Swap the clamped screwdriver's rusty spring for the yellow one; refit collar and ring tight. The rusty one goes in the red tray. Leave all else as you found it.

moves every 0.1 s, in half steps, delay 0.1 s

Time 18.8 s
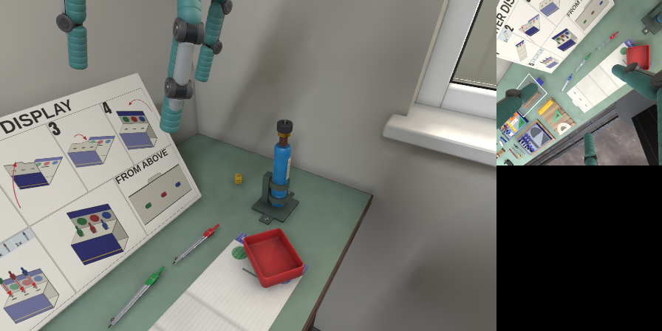C534 R476530324474596501555514582128e526441276

hold
B500495500
B500482500
B500466500
B500455500
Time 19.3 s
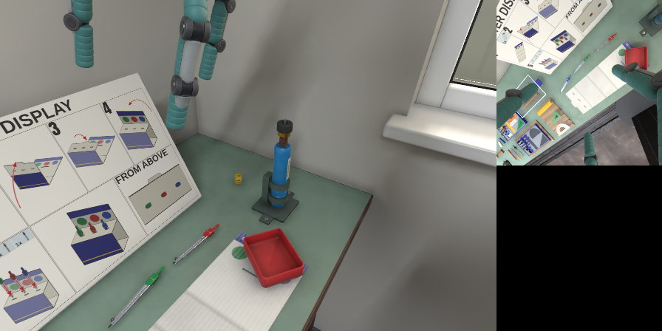C534 R478530326474597502555513582128e528441278

B500453500
B500459500
B500474500
hold
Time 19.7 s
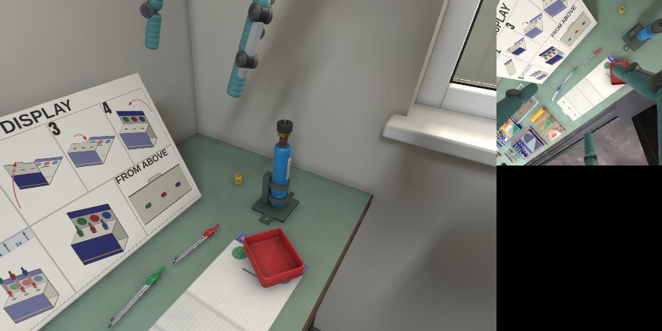C534 R490530345473596501555514582128e540441296

hold
R504508506504502499494 B500500500
R518518526509506499481
R533528548511510500500
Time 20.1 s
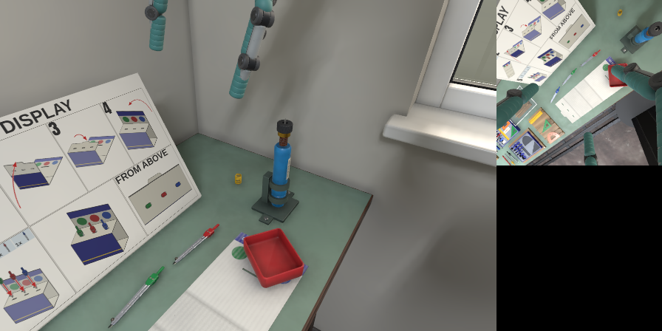C534 R490531345474596504556512582124e540441296

R536532553515512499476
R532532548518512498500
R532530546518512498481
R533528548518512498500
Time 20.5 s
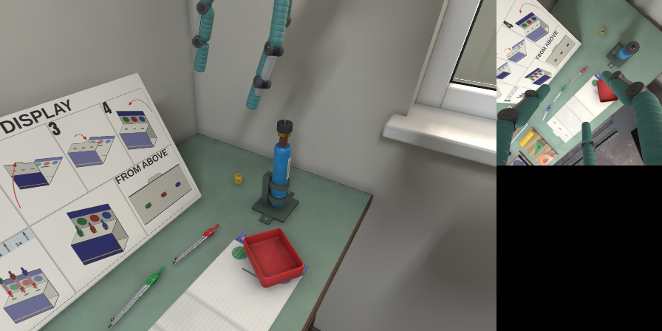C534 R498538357475596516563503578095e541442298

R533526548515512499483
R539530550504510495500
R543534556491508488486
R548534562480508484500
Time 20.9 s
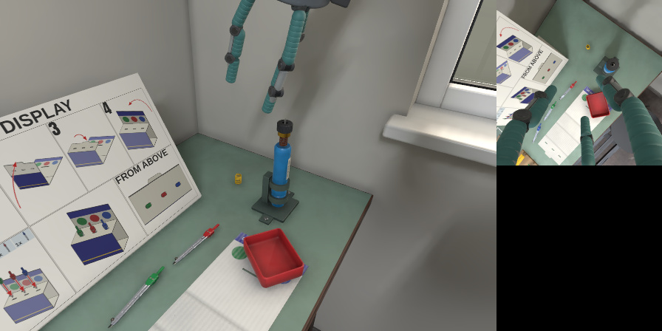C534 R506545367480595524569497572075e541443302

R546532561476508483479
R543536552477510481500
R534540540479510482489
R524538528484508486500
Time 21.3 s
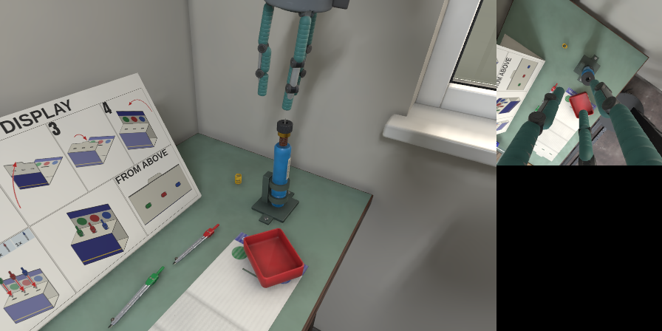C534 R516552380494600507574499568050e539451323

R515530518488504491500
R506516506495502496500
R502504501
hold
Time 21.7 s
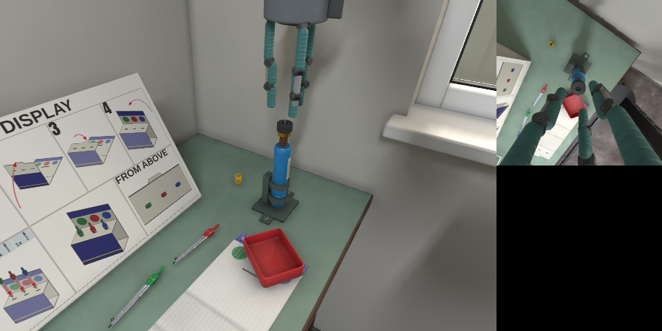C534 R518558383500600500575500566046e538458334

hold
R497514503500504500497
R497526503500506500494
R497536501500508500500
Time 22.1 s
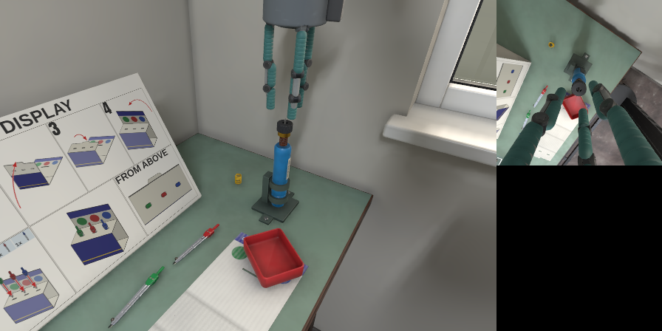C534 R518559383500600500577500564045e537458334

R497538501500508500496
R499534502502508501500
R500526500502506501500
R501514498
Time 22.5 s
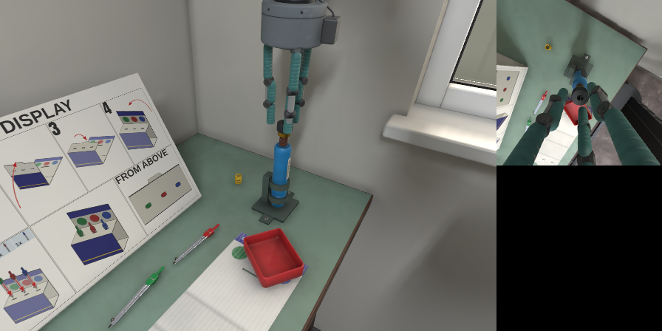C534 R518568383500600500581500559038e536462337

hold
hold
R500500500500500500480
hold
hold
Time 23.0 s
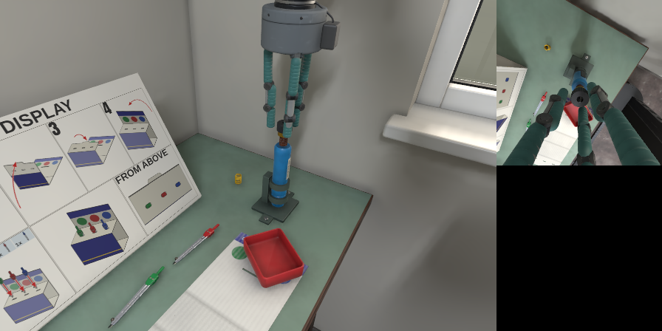C534 R518568383500600500581500559038e536463337

hold
hold
hold
hold
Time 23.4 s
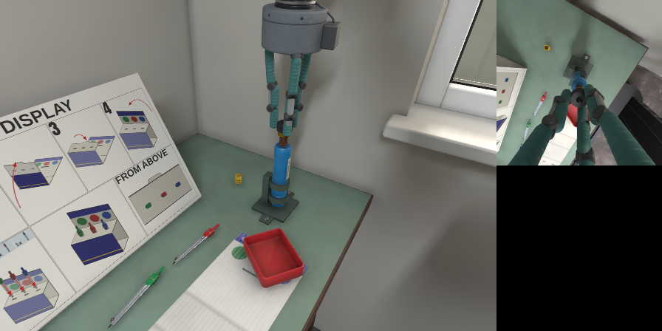C534 R518568383500600500581500559027e536463337

hold
hold
hold
R498500499500454500500
R498500499500408500500
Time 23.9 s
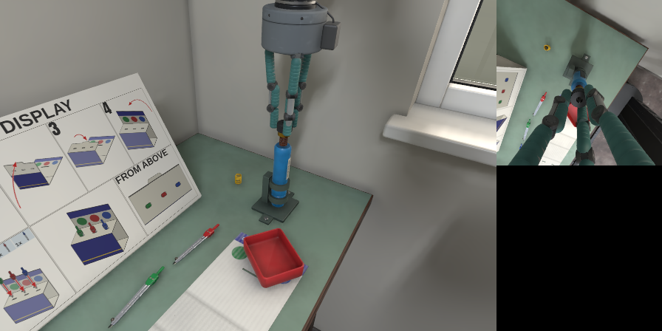C534 R518568383500600501581500559027e536463337

R498500499500390500500
R498500499500388500500
R496500499500390500500
R496500499500390500500
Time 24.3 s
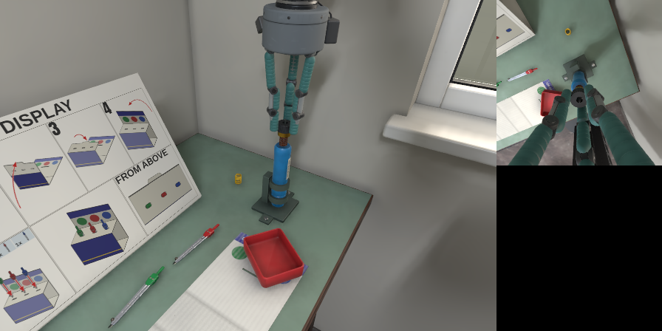C534 R518568383500600501508500600027e537461338

R496500499500388500500
R496500499501388498500
R496500499501388498500
R496500499500390500500
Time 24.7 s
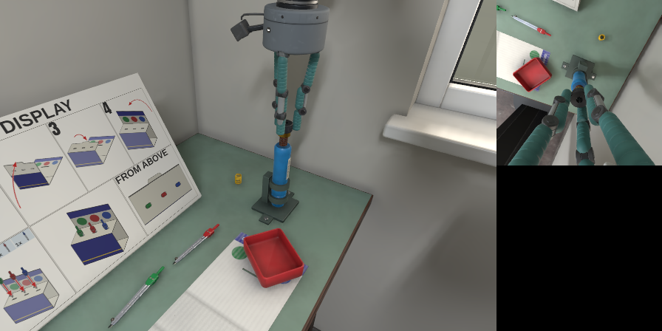C534 R518568383499600500440499580027e538460340

R496500499500388500500
R494500498500388500500
R494500498501388498500
R494500498501396498500
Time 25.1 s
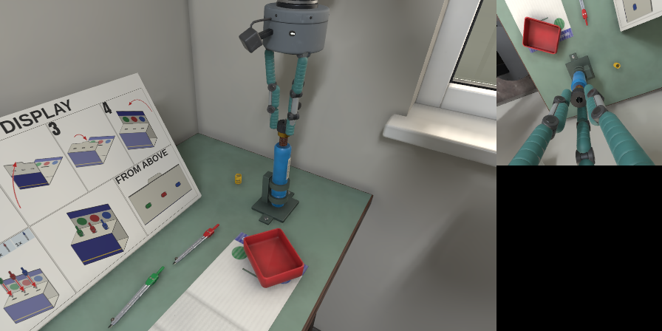C534 R518568384499600500400499509027e539459342

R495500496500434500500
hold
R495500496500496500500
hold
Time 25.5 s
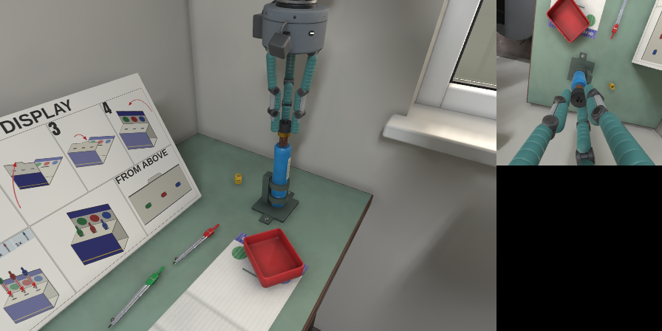C534 R518568384500600500408500460027e540459342

R495500496500494500500
R497500497500462500500
R497500497500426500500
R497500497500408500500
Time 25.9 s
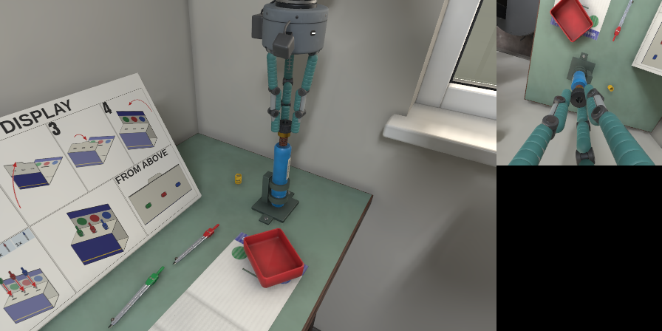C534 R518568384500600500414500449027e540458343

R497500497500404500500
R497500497500404500500
R497500497500404500500
R497500497500404500500
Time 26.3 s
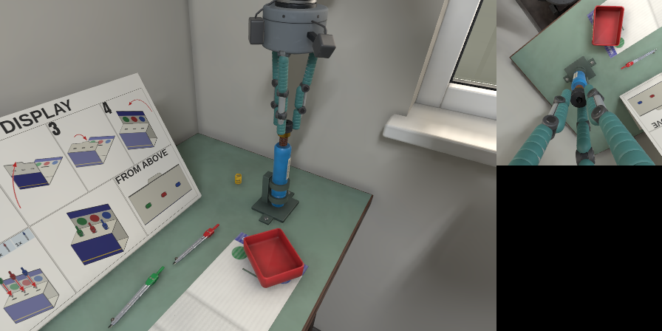C534 R518568384500600500476500403027e542458344

R497500497500404500500
R497500497500406500500
R499500497500406500500
R499498497500404500500
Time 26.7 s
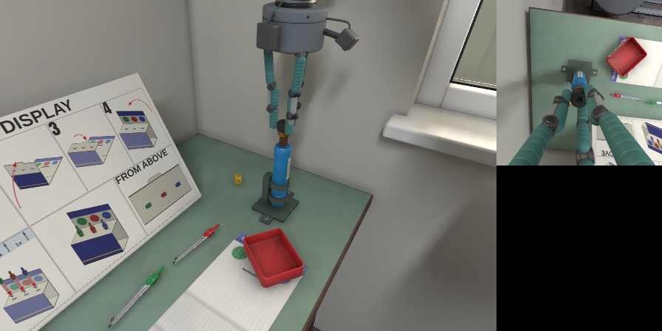C534 R518568384500600500537500407027e543458345

R499498497500404500500
R499496497500404500500
R499496497500412500500
R498496499500444500500
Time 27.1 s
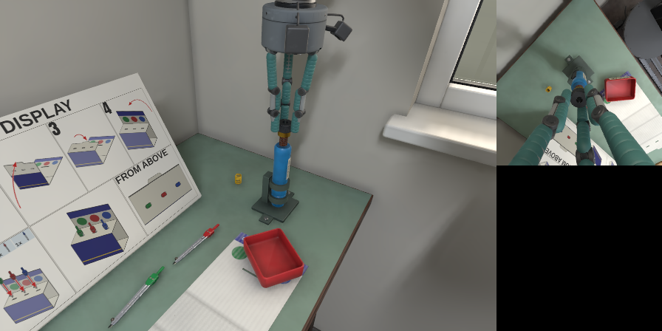C534 R518568384500600500589500455027e545458345

hold
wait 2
R500500500500500500500
hold
hold
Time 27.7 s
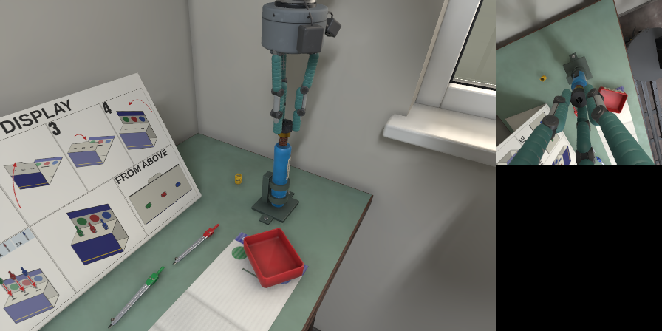C534 R518568384500600500598500479027e545458346

hold
R500500500500500500510
R500500500500500500508
hold
R500500500
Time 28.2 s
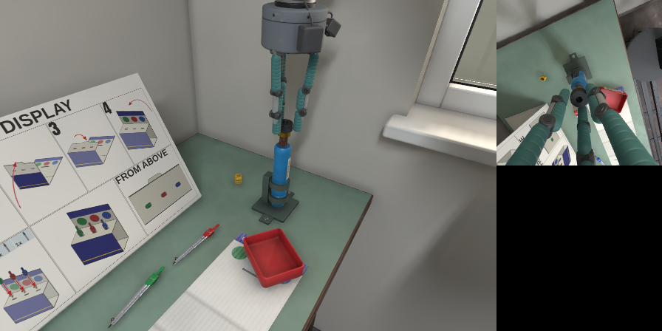C534 R518568383500600500598500479035e545458346

R500500500500518500500
R500498500500562500500
R498498499500596500500
R498500499500610500500
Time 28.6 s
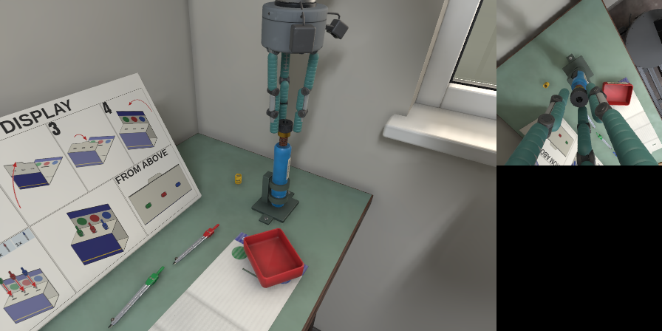C534 R518568384500600500587500450035e545458345

R500504500500612500500
R500504500500610500500
R500504500500610500500
R500502500500610500500
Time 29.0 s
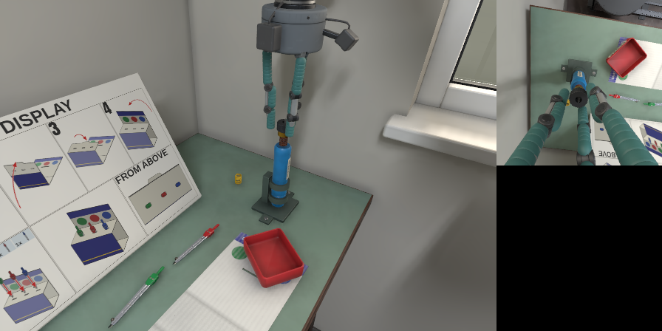C534 R518568383500600500522500402035e543458345

R500502500500610500500
R500500500500612500500
R500500500500612500500
R500500500500612500500
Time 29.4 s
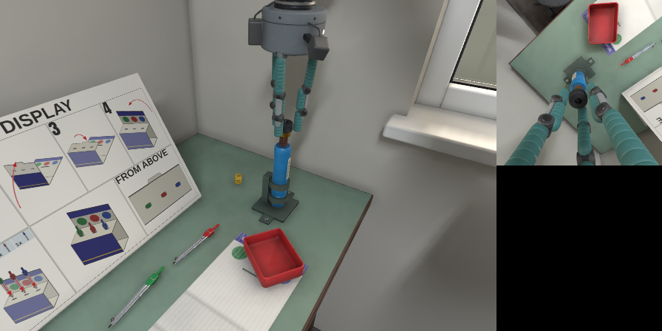C534 R518569383500600500442500419035e541458344

R500500500500610500500
R500500500500612500500
R500500500500612500500
R500500500500610500500
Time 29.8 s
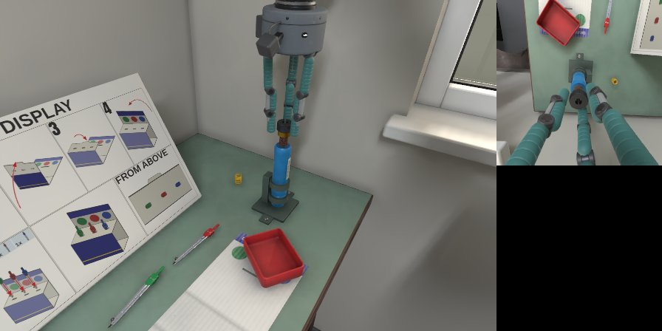C534 R518569383500600499401499489035e540459343

R500500500500610500500
R500500500501612498500
R500500500501610498500
R500500500502610501500
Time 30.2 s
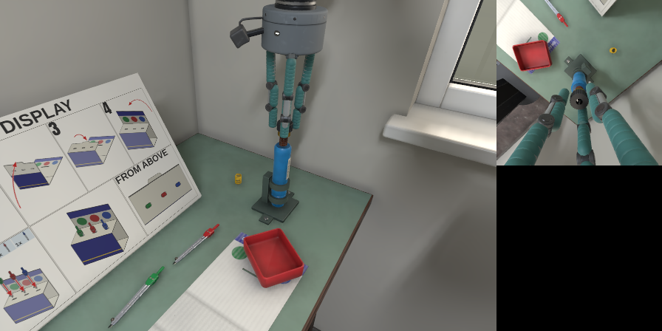C534 R518569383500600500425500566035e538460341

R500500500502612501500
R500500500500612500500
R500500500500610500500
R500500500500610500500
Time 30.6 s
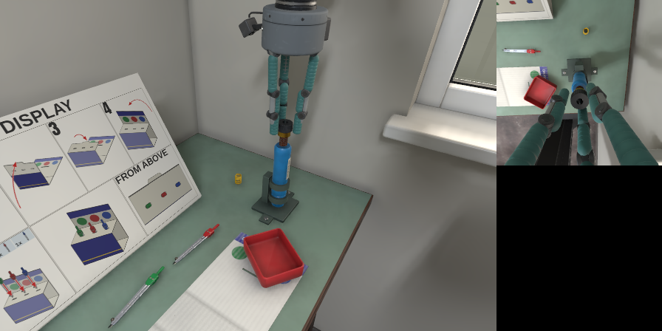C534 R518569384499600500498500600035e537461339

R500500500500594500500
R500500500500552500500
hold
hold
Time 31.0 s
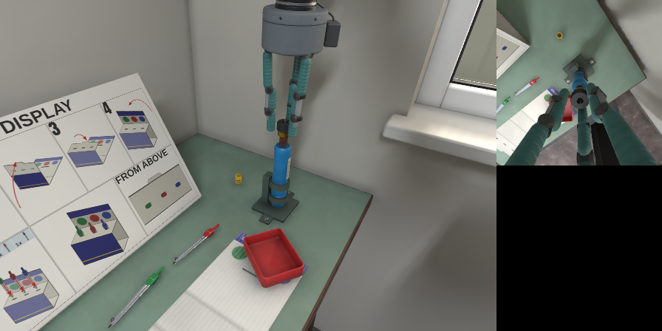C534 R518569383499600500550500587035e536462338

R500500500501500498483
hold
hold
hold
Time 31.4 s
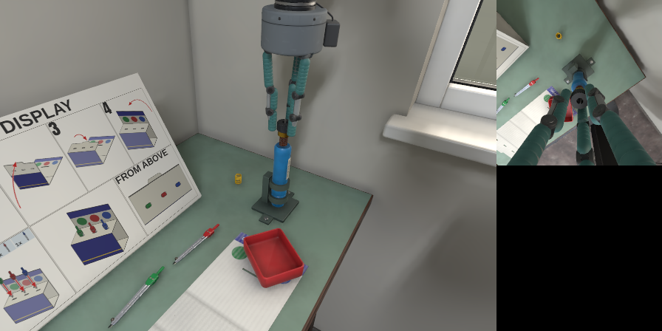C534 R518569384500600501550499587028e536462338

hold
hold
hold
hold
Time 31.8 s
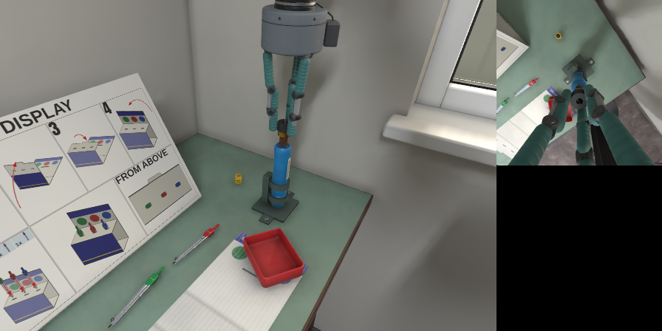C534 R518569384500600501550499587027e536462338

R498500499500482500500
R498500499500440500500
R498500499500404500500
R498500499500390500500
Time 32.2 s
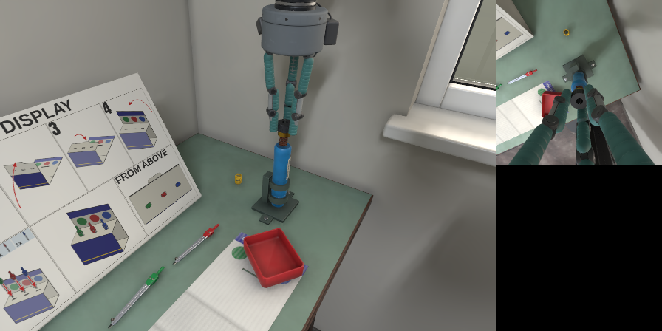C534 R518569384500600501523499597027e536462338

R498500499498388499500
R498500499498390499500
R498500499500390500500
R498500499500388500500
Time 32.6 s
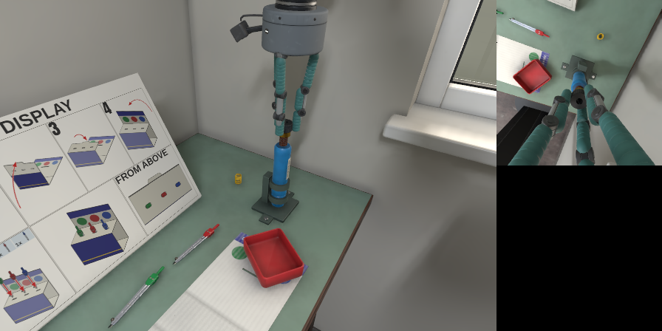C534 R518569383500600500443500582027e537460340

R498500499500390500500
R498500499500390500500
R498500499500388500500
R498500499500388500500
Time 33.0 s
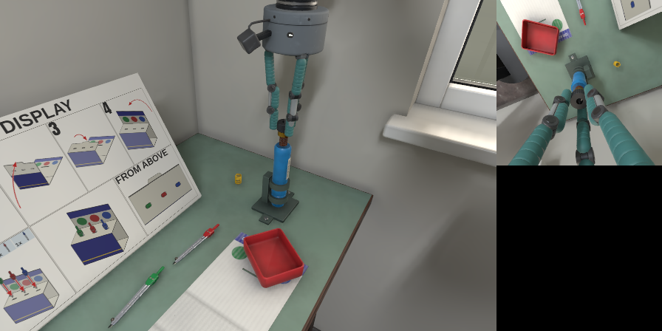C534 R518569383499600500401499513027e539459341

R497500501501390498500
R497500501501388498500
R496500501500388500500
R496500499500390500500
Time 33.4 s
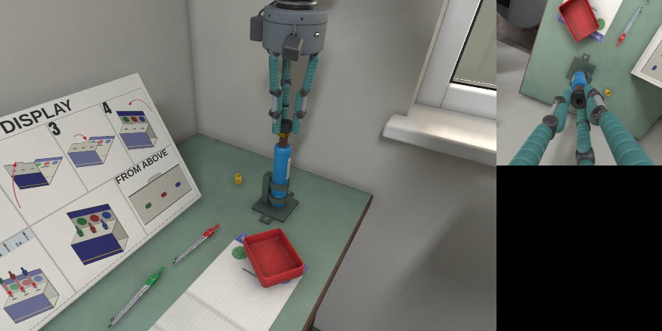C534 R518569383500600500424500435027e540459343

R496500499500388500500
R496500499500388500500
R496500499501390498500
R496500499501390498500
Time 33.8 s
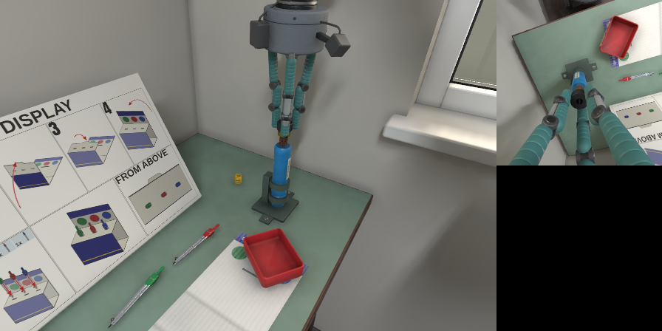C534 R518568384500600500507500400027e542458345

R496498499500388500500
R496498499500388500500
R496496499500388500500
R496496499500390500500
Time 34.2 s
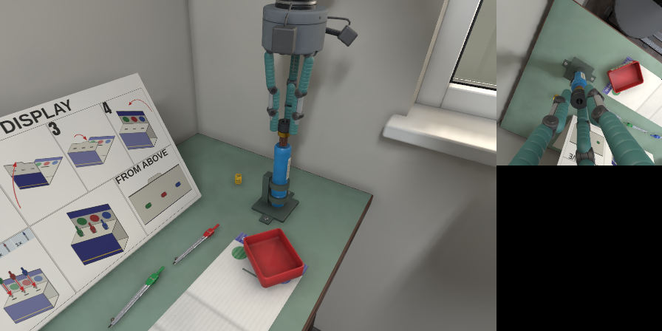C534 R518568384500600500573500431027e544458345

R496494499500406500500
R497494497500448500500
hold
hold
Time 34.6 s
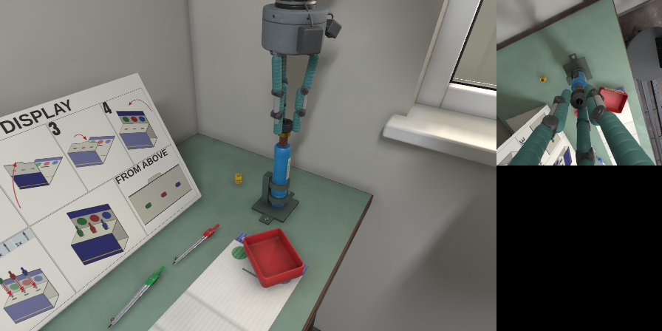C534 R518568384500600500598500478027e545458346

R501498498500500500500
hold
hold
hold
R500500500500500500500
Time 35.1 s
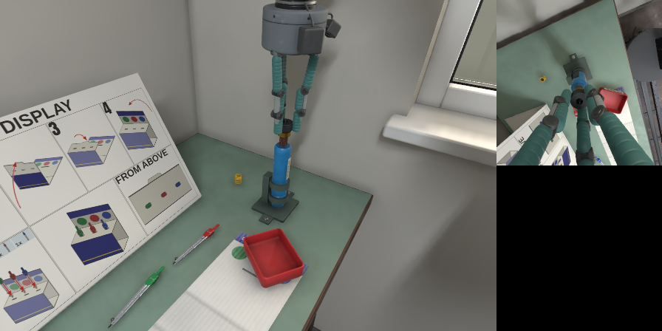C534 R518568384500600500598500479027e545458346

hold
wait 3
R500500500500500500510
R500500500500500500508
R501500498
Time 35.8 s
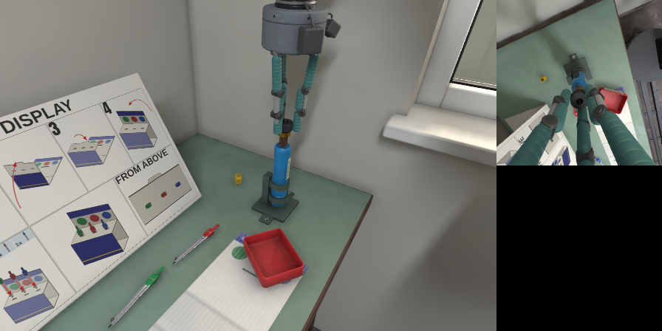C534 R518568384500600500598500479031e545458346

hold
R500498500500524500500
R498498499500568500500
R496498499500598500500
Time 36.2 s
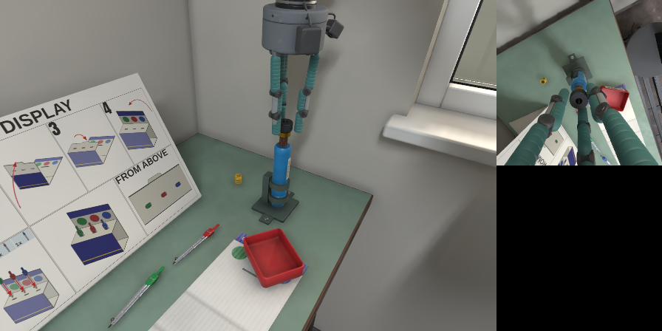C534 R518568384500600500594500466035e545458346

R498500499500608500500
R500500500500612500500
R500500500500612500500
R500502500500612500500
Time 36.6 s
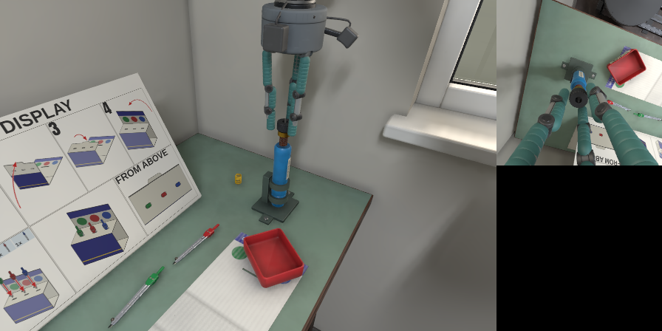C534 R518568383500600500540500408035e543458345

R500502500500612500500
R500502500500610500500
R500500500500612500500
R500500500500610500500
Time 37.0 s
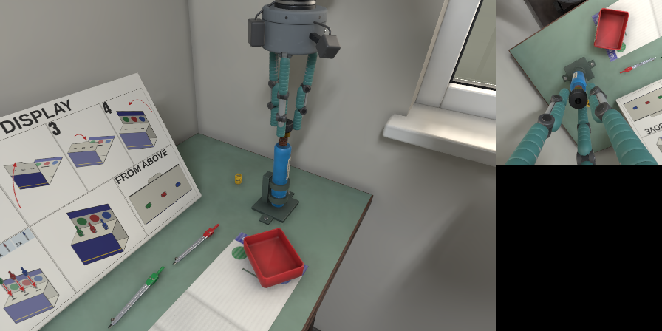C534 R518568383500600500459499409035e542458344

R500500500500610500500
R500500500500612500500
R500500500500612500500
R500500500500610500500
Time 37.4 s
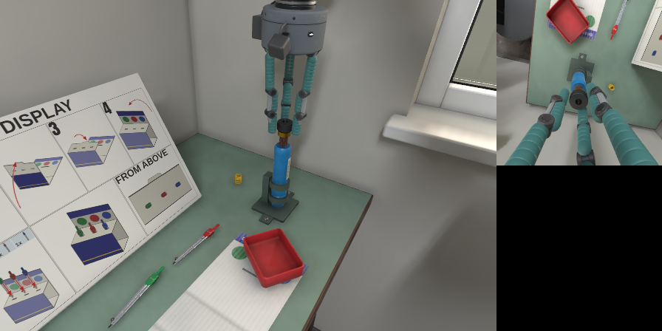C534 R518568383500600499405499470035e540459343

R500500500500612500500
R500500500500610500500
R500500500501612498500
R500500500501610498500
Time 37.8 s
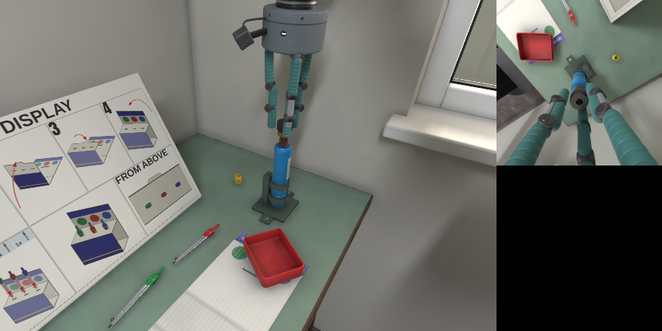C534 R518568383499600500414500550035e539459341

R500500500500612500500
R500500500500612500500
R500500500500610500500
R500500500503610499500
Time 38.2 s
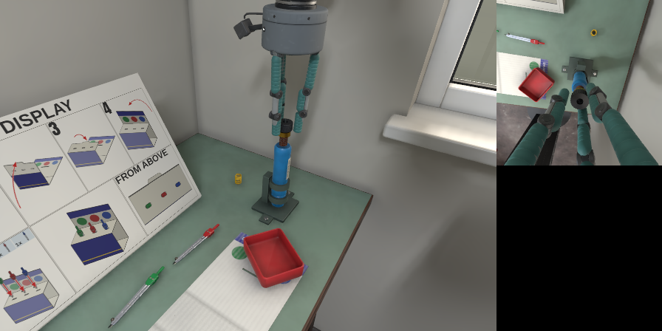C534 R518568383500600500480500598035e537461340

R500500500501612498500
R500500500500590500500
R499500502500546500500
hold
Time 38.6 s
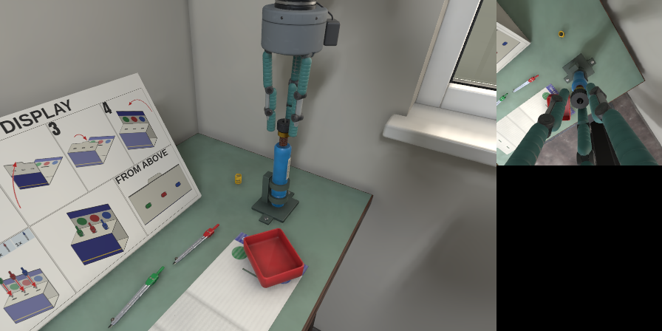C534 R518568383500600500548500588035e536462338

hold
R500500500500500500483
hold
hold
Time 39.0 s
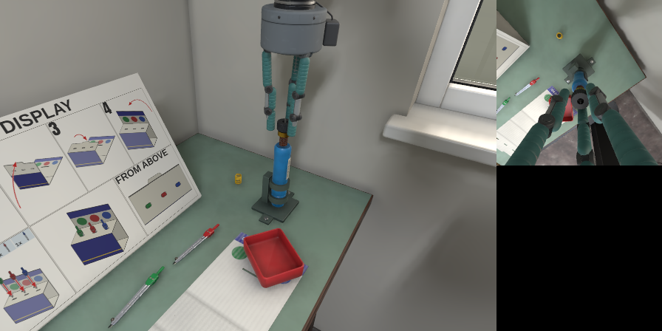C534 R518568383500600500550500587031e536462338

hold
hold
hold
hold
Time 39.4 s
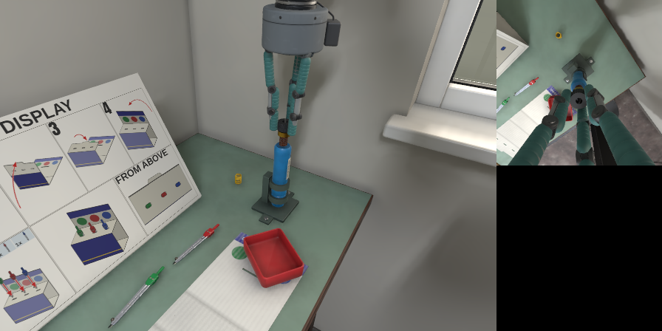C534 R518568383500600500550500587027e536462338

hold
R496500499502478501500
R496500499500434500500
R496498499500402500500
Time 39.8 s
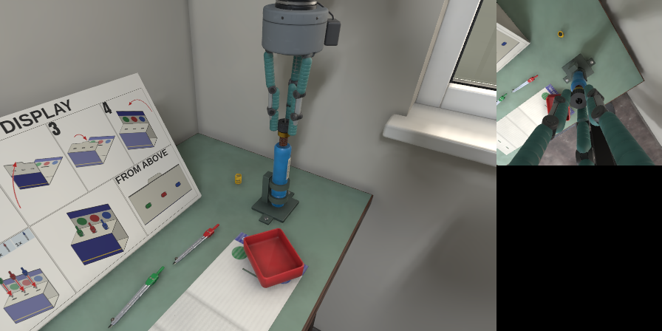C534 R518568383500600500539500592027e536462338

R496498499500390500500
R496498499500388500500
R496498499500386500500
R496498499500388500500
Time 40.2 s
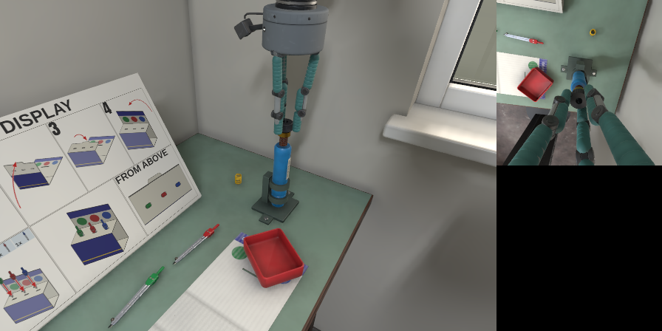C534 R518568384500600500460500592027e537460339

R496498499500388500500
R496498499500388500500
R496498499500388500500
R496498499500388500500
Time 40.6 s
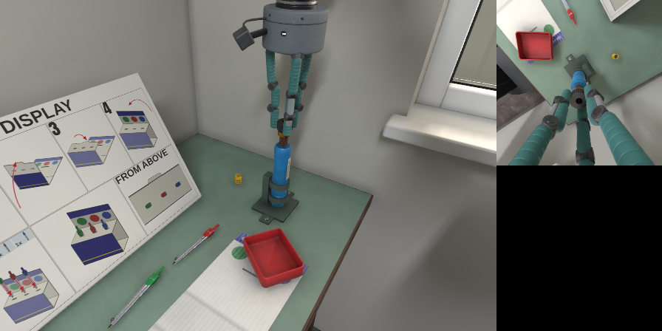C534 R518568384500600500405500532027e539459341

R496498499500388500500
R497498497500388500500
R499498497500388500500
R499498497500388500500
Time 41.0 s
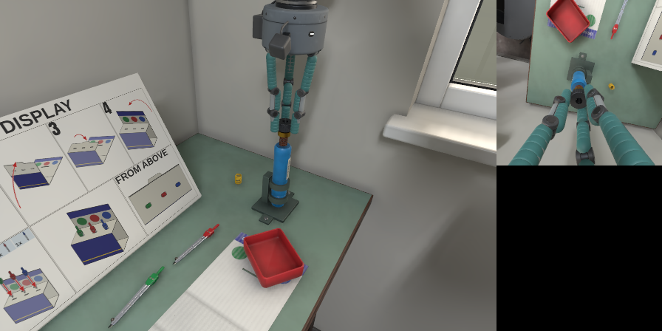C534 R518568384500600500413500451027e540458343

R499498497500388500500
R499498497500390500500
R498498499501390498500
R498498499501390498500
